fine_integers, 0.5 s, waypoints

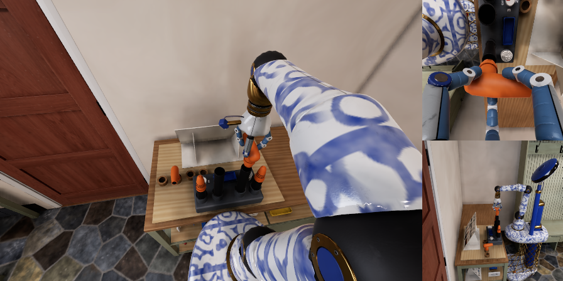R 329 -38 390, 0 0 -100, 85 -52 0, 41, tips 0 -27 145, 21 13 145, -29 16 146. Base. Camera 19 138 779, 68 -11 -73, -16 -99 0
32901,-3829,38957,27344,15384,39,4068,0,-2735,14541,2093,1322,14511,-2873,1606,14632,0,0,0

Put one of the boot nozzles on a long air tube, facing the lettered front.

32924,-3939,38161,27652,14756,-5,2523,-100,-1964,14262,1655,1508,14406,-1307,368,13936,2,0,0
